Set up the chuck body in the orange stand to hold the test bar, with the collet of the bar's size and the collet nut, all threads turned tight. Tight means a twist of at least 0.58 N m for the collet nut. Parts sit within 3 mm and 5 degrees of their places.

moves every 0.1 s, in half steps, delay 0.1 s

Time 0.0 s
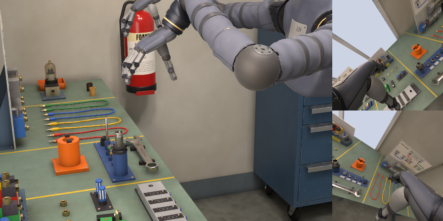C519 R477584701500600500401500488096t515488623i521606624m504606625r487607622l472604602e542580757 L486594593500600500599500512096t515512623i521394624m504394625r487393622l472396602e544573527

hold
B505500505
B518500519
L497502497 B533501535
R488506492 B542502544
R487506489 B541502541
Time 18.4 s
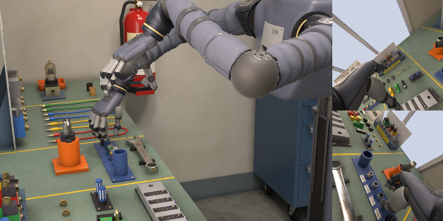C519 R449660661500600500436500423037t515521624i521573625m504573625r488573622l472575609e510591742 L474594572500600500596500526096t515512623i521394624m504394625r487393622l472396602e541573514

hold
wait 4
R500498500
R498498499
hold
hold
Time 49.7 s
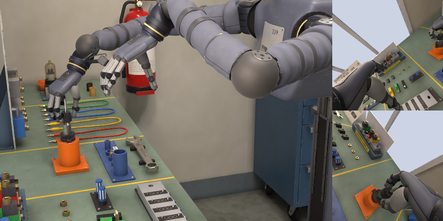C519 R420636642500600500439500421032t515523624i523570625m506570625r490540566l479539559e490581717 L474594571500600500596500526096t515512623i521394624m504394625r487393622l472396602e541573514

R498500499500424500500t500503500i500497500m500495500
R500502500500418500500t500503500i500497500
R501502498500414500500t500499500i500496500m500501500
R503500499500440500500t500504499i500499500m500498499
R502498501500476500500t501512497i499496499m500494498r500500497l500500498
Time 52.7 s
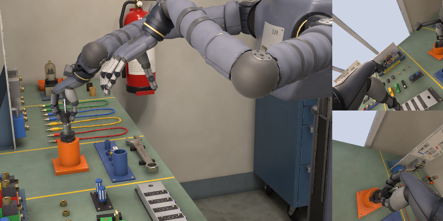C519 R419636642500600499421500561025t515526624i523566625m506566625r490543556l478542551e484580694 L474594572500600500596500526096t515512623i521394624m504394625r487393622l472396602e541573514

R502498501503602499500t500501500i500499500m500499500
R503498499501584498500t500499500i500502500m500501500
R504498499501518498500t501498500i500503500m500503500
R504500499501448498500t501497500i500504500m500503500e495494559
R503502503501410498500i500504500m500503500
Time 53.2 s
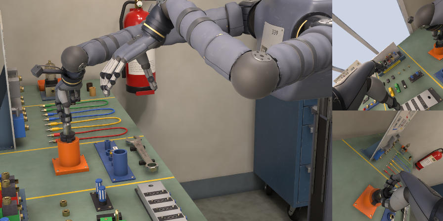C519 R419636641500600500447500585032t515523624i524570625m505570626r490543556l478542551e484581683 L474595571500600500596500526096t515512623i521394624m504394625r487393622l472396602e541573514

R501500503500396500500i500502500m500502499
R502500501500390500500m500502500r500499502l500499502e512490611
R503500499501390498500t500499500i500501500r500497504l501498503
R503500499501390498500m501501500r500498506l501498506
R502502501498392499500r500499503l500500504e522496574
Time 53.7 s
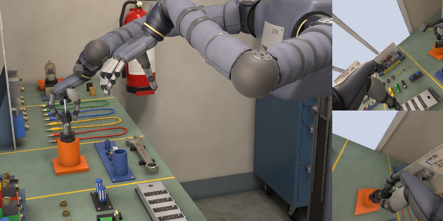C519 R420636641500600501400500500036t515521624i524572625m506573625r490540560l479540555e487579710 L474594571500600500596500526096t515512623i521394624m504394625r487393622l472396602e541573514

R499500502498402499500r500500502l500500503e518486554
R499498502498416499500r500500502l500500502
R498498499498424499500
R498500499498426499500t500505500i500496500m500495500r500500504l501499502
R498500499498428499500r500500503
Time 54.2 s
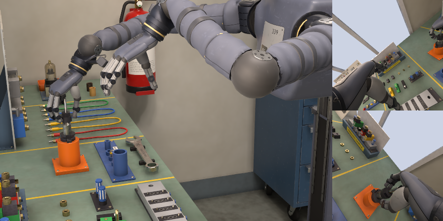C519 R420636642500600501430501428035t515522624i524572625m506572625r490540564l479540559e490579717 L474594571500600500596500526096t515512623i521394624m504394625r487393622l472396602e541573514

R499500502500428500500t500505500i500496500m500495500
R500500500500424500500t500499500i500496500m500496500
R498500499500418500500t500499500i500496500m499500500
R501500498500420500500t500507499i500498500m500498499r500500499
R503500499500478500500t501515497i499495499m500494498r500500497l500500498
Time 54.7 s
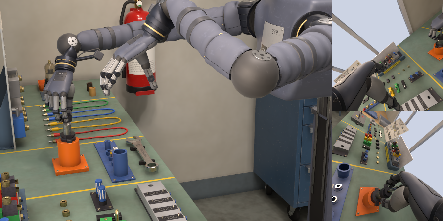C519 R419636642500600500494500400028t515524625i524568625m506568625r490540566l479539559e486584703 L474594571500600500596500526096t515512623i521394624m504394625r487393622l472396602e541573514

R502500501501546503500t502522494i499492498m500491497l500500497
R503500505501578503500t502517495m500493497r500500497
R501500503497580501500t502513497i499494498m500495498r500500497l501501497
R501500498498576499500t502513497m500493498r500500497
R499498497500574500500t502515496i499492498r500500497l501501498e505470523
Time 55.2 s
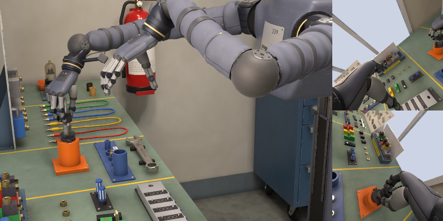C519 R420636642500600500440500420026t514527624i524568625m506567625r490540561l479540555e490582716 L474594572500600500596500526096t515512623i521394624m504394625r487393622l472396602e541573514

R501498498500572500500t502513496i499494498r500500497l500500498
R501500498500572500500t503516495i499493498l500500498
R500500500500578500500t503518495i498491498m499491497r500501498l500500498
R500498500500588500500r500501498l500501498e486490466
R499498497500598500500
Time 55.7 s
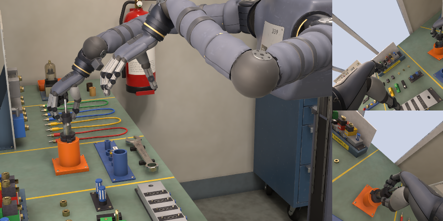C519 R420636642500600500402500480025t515527624i524568625m506567625r490541557l479540552e489578714 L474594572500600500596500526096t515512623i521394624m504394625r487393622l472396602e541573514

R498500499500606500500r499501499
R498498499500612500500e478502407
R498498499502612501500
R498498499502610501500t502513497i499494499m500495498l500501500
R500500500500604500500t500504499i500498499m500498499l500501500
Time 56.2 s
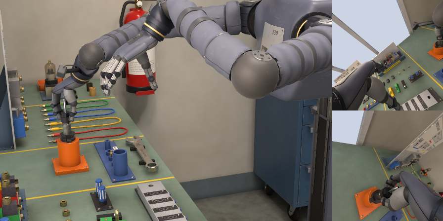C519 R419636642499600500431499572025t515526624i523567625m505566625r490541557l478541551e484580690 L474594571500600500596500526096t515512623i521394624m504394625r487393622l472396602e541573514

R502500501500596500500t500499500i500501500m500501500l500499500
R502500501501540498500t501498500i500502500m500502500l500499500
R503500499501464498500t501497500i500504500m500503500e497490541
R501500503501416498500t501496500i500504500m500504500r500500501
R503500503499398497500m500504500r500499504l501499504
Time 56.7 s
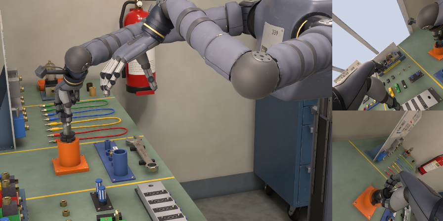C519 R419636642500600501437499577034t515522624i523571625m505570625r490541557l478541551e484580687 L474594571500600500596500526096t515512623i521394624m504394625r487393622l472396602e541573514

R502502501498392499500m501503500l501499503e510488613
R501500498500390500500i500501500r500499507l501499506
R501500498500390500500
R502500501499392497500r500500504l500500504
R501498503498398499500l500500502e520488561
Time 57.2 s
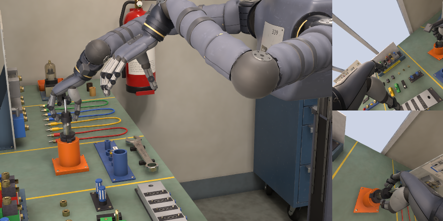C519 R420637642500600501401501486038t515520624i524573625m506573625r490540565l479539558e488578712 L474594571500600500596500526096t515512623i521394624m504394625r487393622l472396602e541573514

R499498502498410499500r500500501
R496498501498422499500
R498500499498426499500t500505500i500495500m500495500
R498498499498428499500
R497500501500428500500t500505500i500495500m500495500
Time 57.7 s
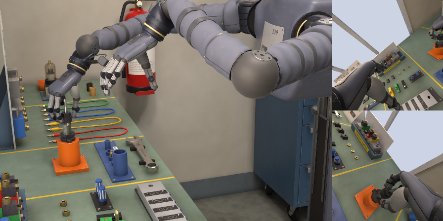C519 R420636642500600501437501422031t515524624i524569625m506570625r490540566l478539559e490579717 L474594571500600500596500526096t515512623i521394624m504394625r487393622l472396602e541573514

R498500499500426500500t500504500i500495500m500495500
R500500500500420500500t500504499i500498499m500498499
R500500500500414500500t501511497i499495498m500496498r500501498l501500498
R503500499500434500500t501519495i499492498m500493497r500500497
R503500499499470502500t500518495i499491498m500492497r500500497l501500497
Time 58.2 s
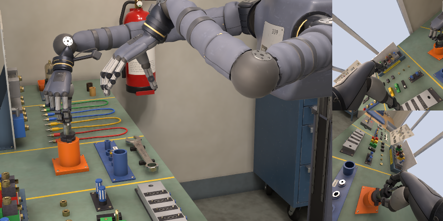C519 R419636642500600500502500400026t516526624i524567625m506567625r490541564l479539558e486584700 L474594571500600500596500526096t515512623i521394624m504394625r487393622l472396602e541573514

R502498501499492502500t501519495i499490498m500491497r500500497
Rr500500497l501500498
Rr500500497l500500498
Rr500500497l500500498
R500500500502524501500
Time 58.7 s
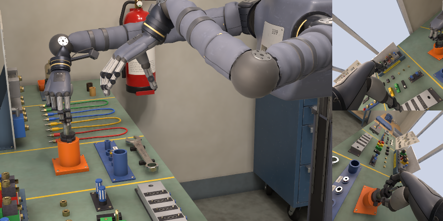C519 R420636642500600500505500400025t515527624i524567625m506567625r490540560l479539554e486584699 L474594571500600500596500526096t515512623i521394624m504394625r487393622l472396602e541573514

R500500500502560501500r500501497l500501498
R501500503500580500500
R501500503498580499500
R500500500497578501500r500501499l500501499
R501500498499576502500
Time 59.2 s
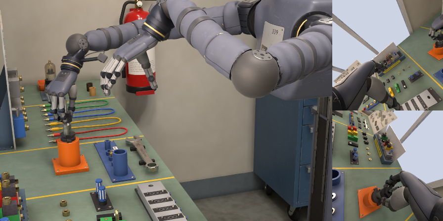C519 R420636642500600501443501418025t514527624i524567625m507567625r490541557l478541552e490582716 L474594572500600500596500526096t515512623i521394624m504394625r487393622l472396602e541573514

R501500498500576500500
R501500498498576499500t503518495r500501499l500501499
R501500498498580499500
R499500497500590500500
R498500499500598500500
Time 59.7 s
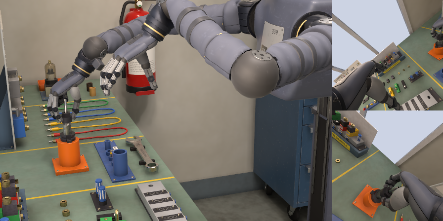C519 R420636642500600500402500478025t514527624i524566625m507567625r490542556l478542551e489579714 L474594572500600500596500526096t515512623i521394624m504394625r487393622l472396602e541573514

R498500499500606500500t504517495i498492498m499492497r499501500
R498500499501612498500e478504407
R498500499503614499500
R498500499503612499500t503514496i499494498m500494498
R500500500503604499500t501505499i500498499m500498499e496504383
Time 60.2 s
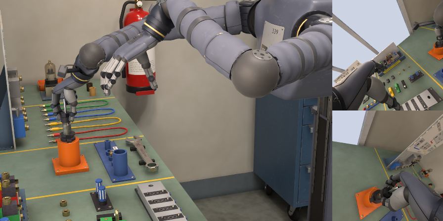C519 R419636642499600500429500571025t514526624i523567625m506567625r489543556l478542551e484582690 L475594571500600500596500526096t515512623i521394624m504394625r487393622l472396602e541573514

R502500501501598498500t500499500i500501500m500501500
R502500501500548500500t500498500i500502500m500502500
R504500501501472498500t501497500i500504500m500503500
R503500503501420498500t501496500i500504500m500503500
R503500503501400498500t501496500i500504500m500504500r501498503l501498503e501490608
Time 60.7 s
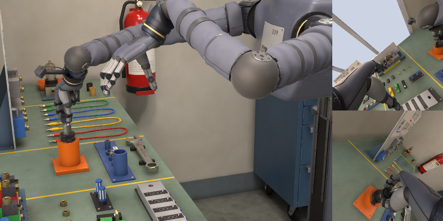C519 R419636642500600500438500579033t514523624i524571625m506571625r489543556l478542551e484582686 L474594571500600500596500526096t515512623i521394624m504394625r487393622l472396602e541573514

R502502501500392500500m500502500r500499503l500499503
R501500498500390500500r500498506l501498506
R503500499501390498500r500499504l500499504e520492593
R503498499499392497500
R500498500498396499500r500500502l500500502e517486558
